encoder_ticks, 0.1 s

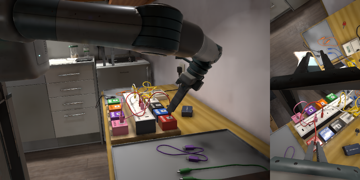R joints 81 27 -97 73 117 -83 -91, 599 -108 98, -44 29 -85, 70 70 -12, 12. L joints 97 89 -96 127 -89 91 -73, 397 491 213, -1 0 -100, 94 -35 -1, 46. Torso joints 711. Base. Camera 334 -862 400, 16 95 -26, 98 -18 -6
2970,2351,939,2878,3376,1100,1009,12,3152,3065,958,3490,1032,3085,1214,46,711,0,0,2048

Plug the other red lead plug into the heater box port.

2963,2348,938,2875,3368,1107,1008,0,3152,3065,958,3490,1032,3085,1214,45,711,0,0,2048
